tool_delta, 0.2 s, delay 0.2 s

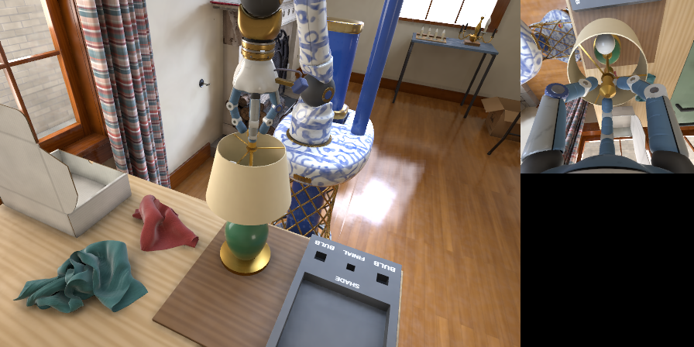R 6 305 587, 0 100 0, -86 0 -51, 33, tips 0 -25 147, 21 13 147, -21 12 147. Base. Camera 704, 4 58 82, 100 -7 0

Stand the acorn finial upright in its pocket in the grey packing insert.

R500499499500500599499t500500500i500500500m500500500
